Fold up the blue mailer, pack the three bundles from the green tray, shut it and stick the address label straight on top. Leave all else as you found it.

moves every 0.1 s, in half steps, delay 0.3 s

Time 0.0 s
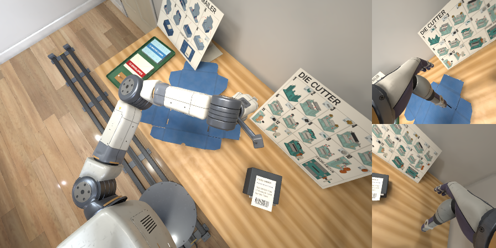C572 R595627189500600500577500563096t515488623i521606624m504606625r487607622l472604602e558622106 L537638298500600500423500436096t515512623i521394624m504394625r487393622l472396602e449622317

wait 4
B500506500
B500518500
B500532500
B500544500
B500553500
B500561500
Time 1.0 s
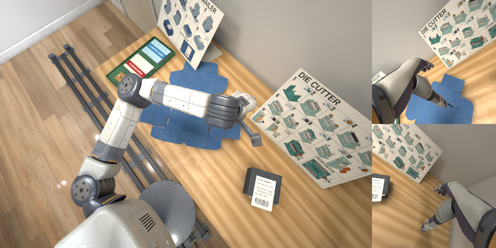C572 R592627193500600500577500563096t515488623i521606624m504606625r487607622l472604602e554622111 L533637301499600500423500436096t515512623i521394624m504394625r487393622l472396602e445622321

B500565500
B500569500
B500568500
B500566501
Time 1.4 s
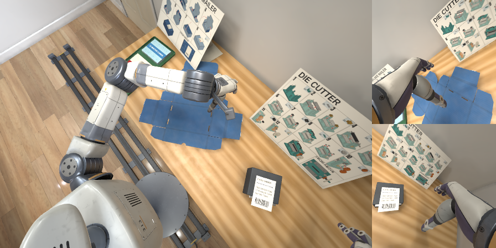C572 R577627212500600500577500563096t515488623i521606624m504606625r487607622l472604602e539622129 L518638320500600500423500436096t515512623i521394624m504394625r487393622l472396602e430622340

B500559501
B500550500
B500541500
B500529500
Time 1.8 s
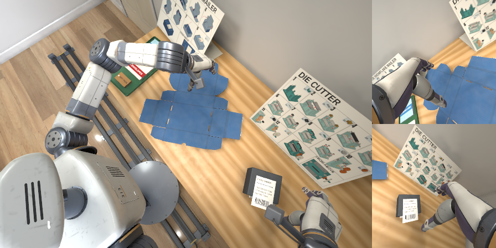C572 R561627232500600500577500564096t515488623i521606624m504606625r487607622l472604602e525622145 L502638340500600500423500436096t515512623i521394624m504394625r487393622l472396602e416622356

B500516500
hold
hold
hold
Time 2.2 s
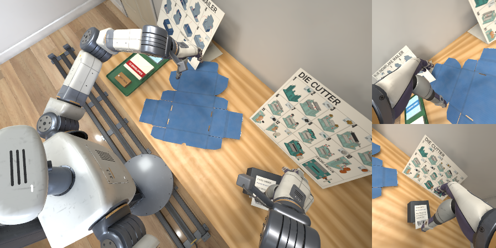C572 R551627244500600500577500564096t515488623i521606624m504606625r487607622l472604602e514622159 L492638352500600500423500436096t515512623i521394624m504394625r487393622l472396602e405622370

hold
hold
hold
hold
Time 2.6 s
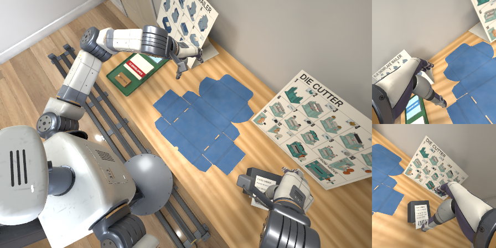C572 R551627243500600500577500564096t515488623i521606624m504606625r487607622l472604602e514622160 L492638351500600500423500436096t515512623i521394624m504394625r487393622l472396602e404622370

hold
hold
hold
Re498496496 Le498498502
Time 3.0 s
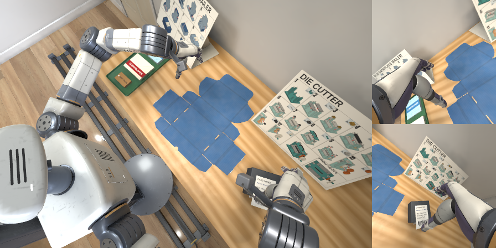C572 R551627243500600500577500564096t515488623i521606624m504606625r487607622l472604602e514622160 L492638352500600500423500436096t515512623i521394624m504394625r487393622l472396602e404622370

R500502500 L500502500
Re497490492 Le496492502
Re495488492 L500502500e496492504
Re495484490 Le496486504
